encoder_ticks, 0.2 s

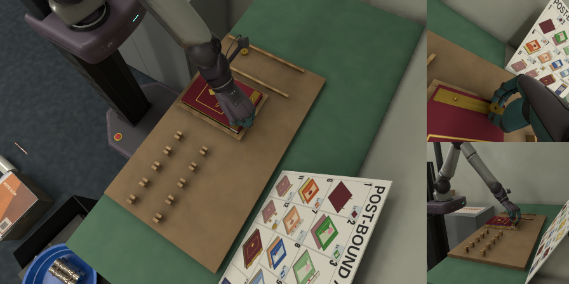R joints 11 40 14 108 75 -16 -68, 588 -2 66, 1 1 -100, 97 -25 0, 16, tips 15 30 125, 24 61 125, 6 60 125, -10 43 56, -22 42 51. Torso joints 717. Base. Camera 707 -291 702, -21 27 -94, 84 53 -4
2168,2501,2213,3274,2903,1862,1278,16,15,30,125,24,61,125,6,60,125,-10,43,56,-22,42,51,717,0,0,2048

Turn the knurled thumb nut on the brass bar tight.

2067,2542,2216,3185,3251,1559,1354,1,17,52,117,22,53,122,6,52,121,-11,42,56,-21,42,51,716,0,0,2048
